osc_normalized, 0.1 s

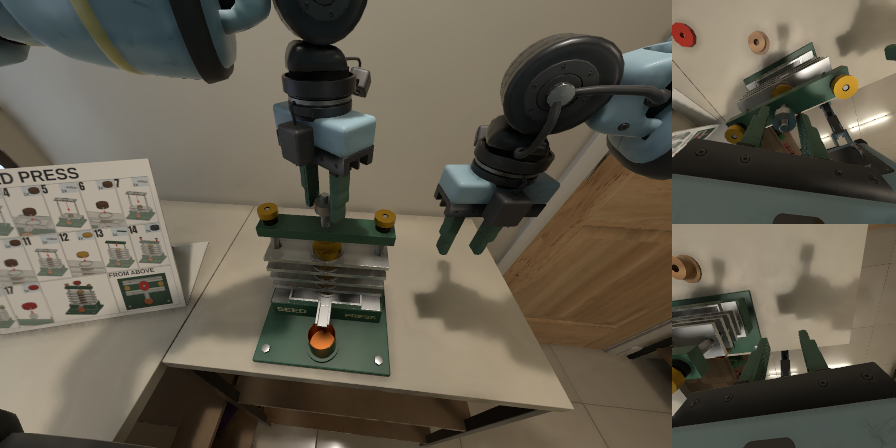R 445 -160 200, 0 0 -100, 9 -100 0, 41. L 446 45 262, 0 0 -100, -64 -77 0, 41. Base. Head 5 42. Camera 200 7 450, 74 7 -67, 9 -100 0

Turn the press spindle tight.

[0.000, 0.000, 0.000, 0.000, 0.000, 0.000, 0.25, 0.000, 0.000, 0.000, 0.000, 0.000, 0.330, 0.26, 0.000, 0.000, 0.000, 0.000, 0.000]
